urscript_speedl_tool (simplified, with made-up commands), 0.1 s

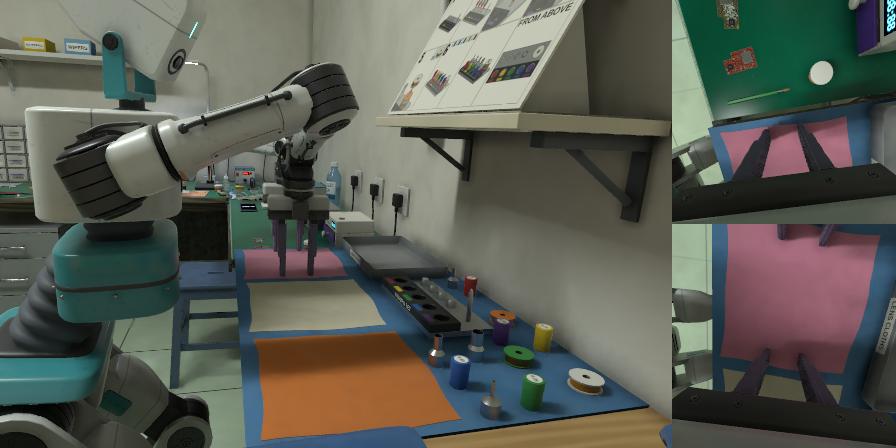R -75 313 935, 0 100 0, 98 0 21, 50. L -116 313 1126, 0 100 0, 98 0 22, 50. Base. Camera 326, 1 21 98, 100 -4 0

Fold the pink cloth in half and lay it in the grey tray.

right: speedl(in_tool([0.000, 0.000, 0.000, 0.00, 0.00, 0.00]), a=5)
right: rq_move(172)
left: speedl(in_tool([-0.001, 0.000, 0.008, -0.02, 0.00, 0.09]), a=5)
left: rq_move(171)
set_base([0.000, 0.000, 0.00])
